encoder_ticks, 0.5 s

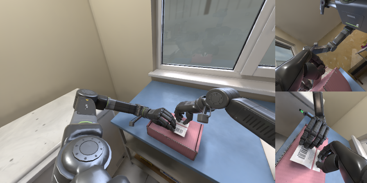R joints 94 -8 -84 65 99 -60 -28, 459 232 95, 3 1 -100, -12 99 0, 10, tips 17 34 124, 21 59 125, 4 59 125, -13 60 122, -27 62 110. L joints 64 82 -90 104 19 69 41, 374 232 110, 24 -90 -37, 2 39 -92, 0, tips 15 -40 124, 21 -53 125, 4 -50 125, -12 -47 121, -28 -49 109. Torso joints 196. Base. Head 54 29. Camera 120 76 519, 44 71 -55, 80 -59 -12
3122,1952,1096,2785,3171,1363,1725,10,17,34,124,21,59,125,4,59,125,-13,60,122,-27,62,110,2780,2979,1022,3231,2269,2831,2510,0,15,-40,124,21,-53,125,4,-50,125,-12,-47,121,-28,-49,109,196,0,0,2048,2662,2375

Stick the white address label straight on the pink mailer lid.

3132,1942,1083,2757,3193,1369,1702,11,14,34,124,22,60,125,4,59,125,-13,60,122,-27,62,110,2782,2981,1024,3234,2268,2830,2512,0,15,-47,122,21,-48,123,4,-48,124,-12,-48,121,-28,-49,109,195,0,0,2048,2661,2375
